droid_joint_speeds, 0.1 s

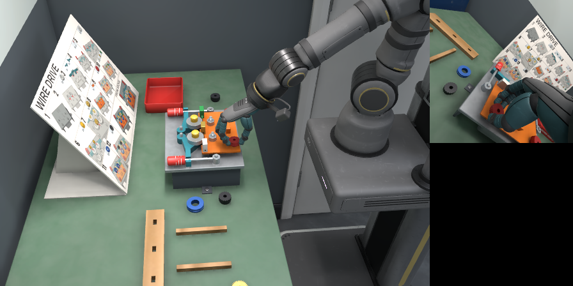R joints 21 -17 35 139 -12 22 33, 399 74 929, -1 0 -100, 99 -13 -1, 17, tips 15 25 104, 20 54 105, 6 56 105. Torso joints 485. Base. Camera 507 832 1583, -6 -75 -66, -100 8 0

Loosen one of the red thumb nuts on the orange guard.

[-1.73, 0.15, -2.14, -0.12, 1.76, 0.16, -3.33, 0.97, 0.000, 0.000, 0.000, 0.000, 0.000, 0.000, 0.000, 0.000, 0.000, 0.000, 0.000, 0.000, 0.00]
